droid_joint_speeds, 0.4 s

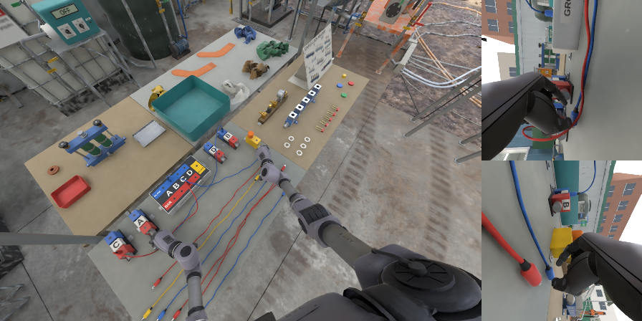R joints 18 10 36 -134 -16 98, 609 -360 32, 41 -65 -64, 91 34 24, 13, tips 15 27 124, 22 66 126, 5 44 74, -11 40 66, -27 38 59. L joints -15 -4 71 -98 -43 65, 375 338 32, 8 77 -63, -97 -9 -23, 13, tips 15 -27 124, 22 -65 125, 5 -44 74, -11 -40 66, -27 -38 59. Torso joints 606. Base. Head -24 64. Camera 217 -25 899, 41 -18 -90, -40 -92 0

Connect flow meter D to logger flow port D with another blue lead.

[0.11, 0.01, -0.26, -0.36, -0.10, 0.36, 0.87, 0.000, 0.000, 0.000, 0.000, 0.000, 0.000, 0.000, 0.000, 0.000, 0.000, 0.000, 0.000, 0.000, 0.000, 0.000, -0.02, 0.00, -0.11, -0.13, -0.02, 0.18, 0.87, 0.000, 0.000, 0.000, 0.000, 0.000, 0.000, 0.000, 0.000, 0.000, 0.000, 0.000, 0.000, 0.000, 0.000, 0.000, 0.000, 0.000, 0.000, 0.000, 0.00, 0.00]
